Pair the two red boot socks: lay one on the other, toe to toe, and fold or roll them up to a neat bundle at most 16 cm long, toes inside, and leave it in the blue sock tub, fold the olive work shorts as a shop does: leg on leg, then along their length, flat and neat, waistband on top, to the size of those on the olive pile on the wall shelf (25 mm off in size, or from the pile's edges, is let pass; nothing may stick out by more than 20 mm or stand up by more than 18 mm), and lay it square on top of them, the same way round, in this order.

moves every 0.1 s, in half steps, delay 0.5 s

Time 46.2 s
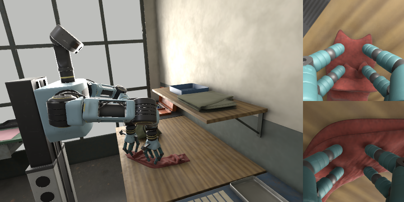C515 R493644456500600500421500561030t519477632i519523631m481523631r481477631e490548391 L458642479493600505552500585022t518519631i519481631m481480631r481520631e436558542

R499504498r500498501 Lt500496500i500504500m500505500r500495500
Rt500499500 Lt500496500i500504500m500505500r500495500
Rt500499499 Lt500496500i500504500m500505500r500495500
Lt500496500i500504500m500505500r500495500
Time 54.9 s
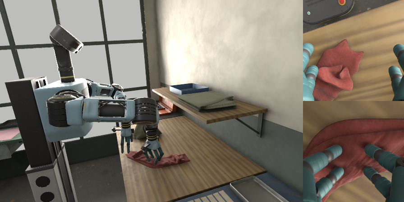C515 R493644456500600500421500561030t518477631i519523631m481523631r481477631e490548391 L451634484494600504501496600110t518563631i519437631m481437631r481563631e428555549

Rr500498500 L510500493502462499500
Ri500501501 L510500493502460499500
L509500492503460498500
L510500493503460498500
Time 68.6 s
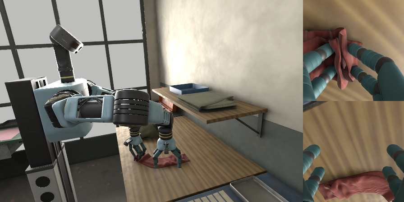C515 R510621414500600500400500508091t519447631i519554631m481553631r481447631e485532351 L467644472500600500419500559014t519498630i519468631m481468631r481501630e435567538

L500488500501498502500
L502478499
L504468495503496501500
L507464493502496499500
L510462489502494499500
L514464489500490500500
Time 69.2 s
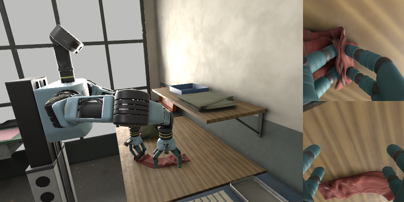C515 R510621414500600500400500508091t519447631i519554631m481553631r481447631e485532351 L467644472500600500419500559003t518495628i519475629m481475629r481495627e435567538

L516466487500488500500
L517468486500488500500
L519470485500486500500
L521474481500486500500m500528489
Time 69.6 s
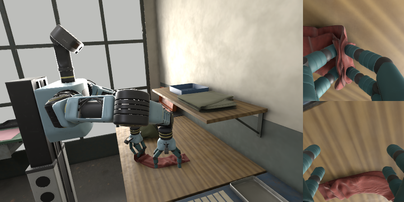C515 R511621415500600500400500507091t519447631i519554631m481553631r481447631e485532351 L468640472499600500418499558003t518495628i519475629m481475629r481496627e436566538

L526478481500484500500
L526482478500484500500
L526482478500484500500
L526486478500484500500
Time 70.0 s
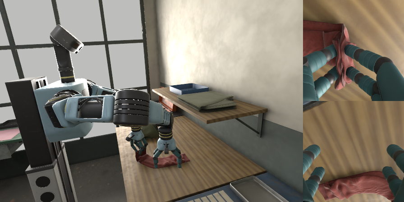C515 R511621414500600500400500507091t519447631i519554631m481553631r481447631e484532351 L470634470499600501415499553003t518495628i519475629m481475629r481496627e438564537

L529490479499484498500
L529498479499484498500
L531506482499484498500
L531510482500484500500
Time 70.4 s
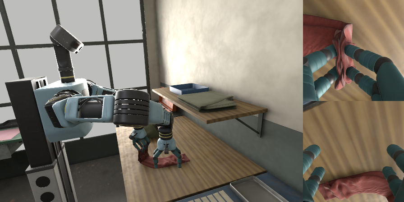C515 R511621414500600500400500507091t519447631i519554631m481553631r481447631e484532351 L475630467499600501411499546003t518495628i519475629m481475630r481496627e441564533

L531512482500484500500
L531512482500484500500
L530516483501486497500
L526520485501488497500
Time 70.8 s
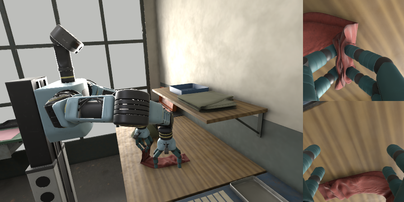C515 R511621414500600500400500507091t519447631i519554631m481553631r481447631e484532351 L480629463499600500407499537003t518495628i519476629m481475630r481496627e444564529

L526524488501490497500
L524528489499492498500
L519532492500494500500e508506476
L511532495
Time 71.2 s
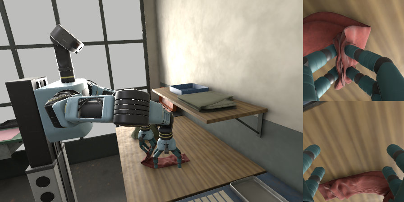C515 R511621414500600500400500507091t519447631i519554631m481553631r481447631e484532351 L485631460498600500404498529003t518495628i519476629m481475630r481495627e446565524

L506522498
hold
hold
L498500501
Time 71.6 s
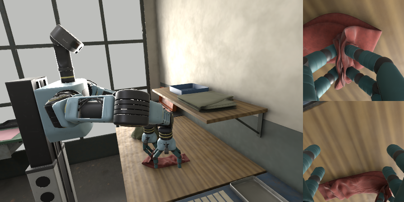C515 R511621414500600500400500507091t519447631i519554631m481553631r481447631e484532351 L490634458499600501403499523003t518495628i519476629m481475630r481495627e448567519

hold
hold
hold
hold
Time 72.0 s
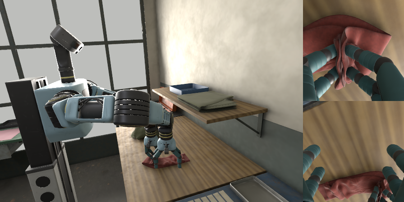C515 R511621414500600500400500507091t519447631i519554631m481553631r481447631e484532351 L492639457499600501402499522003t518495628i519476629m481475630r481495627e448568517

L497498502
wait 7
Lt501490493i500525491m500525491r500483487
Lt501510500i500511497m500511497r500505499
Lt501529503i500496501m500496501r500529504
Lt501532503i500490502m500491502r500531504
Lt500530501i500485502m500487502r500537502
Lt500517500i500491501m500491501r500521500
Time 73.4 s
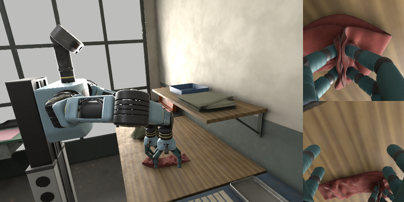C515 R511621414500600500400500507091t519447631i519554631m481553631r481447631e484532351 L492639457499600501402499522003t518495628i519476629m481475630r481495627e448568517

Lt500507499m500496500r500510499
Lt500501500r500501500
hold
hold
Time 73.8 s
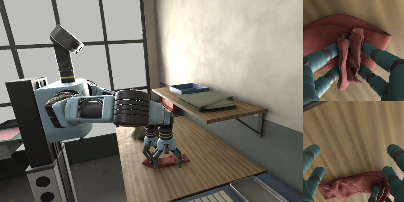C515 R511621414500600500400500507091t519447631i519554631m481553631r481447631e484532351 L492639457499600501402499522033t519522631i519473630m481472631r481519631e448568517

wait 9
R502500511500496500500t500507500i500491501m500493500r500507500 L498480501t500507500i500493500m500493500r500507500
R506500517500494500500t500512500i500486500m500488500r500512500 L498460501t500519500i500481500m500481500r500519500
R511502524500492500500t500512500i500487500m500488500 L498444501t500523500i500476500m500476500r500524500
R513502527500490500500t500506500i500496500m500496500r500505500 L497442502500502500500t500519500
R513502527500490500500t500507500i500491500m500490500r500510500 L492448503500510500500
R513500527500490500500t500504500i500496500m500496500r500504500 L485458507500520500500
